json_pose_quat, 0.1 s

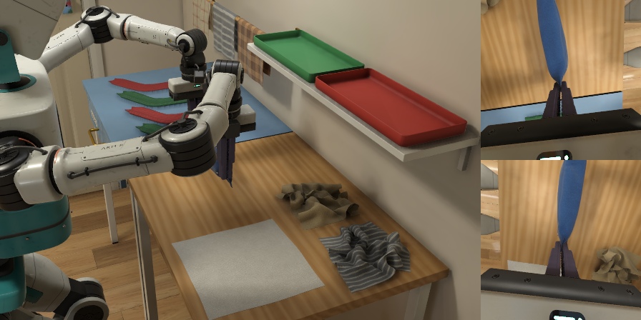R 505 -88 870, 0 6 -100, 100 0 0, 4. L 507 127 870, 0 -5 -100, -100 1 0, 5. Base. Camera 96 -1138 1554, 34 80 -50, 92 -39 0
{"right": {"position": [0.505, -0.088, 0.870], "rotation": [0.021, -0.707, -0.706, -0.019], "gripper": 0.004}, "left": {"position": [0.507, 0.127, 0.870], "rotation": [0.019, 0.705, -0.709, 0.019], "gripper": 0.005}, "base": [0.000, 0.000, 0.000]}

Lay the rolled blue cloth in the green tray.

{"right": {"position": [0.505, -0.088, 0.896], "gripper": 0.002}, "left": {"position": [0.507, 0.127, 0.895], "rotation": [0.018, 0.705, -0.709, 0.019], "gripper": 0.002}}
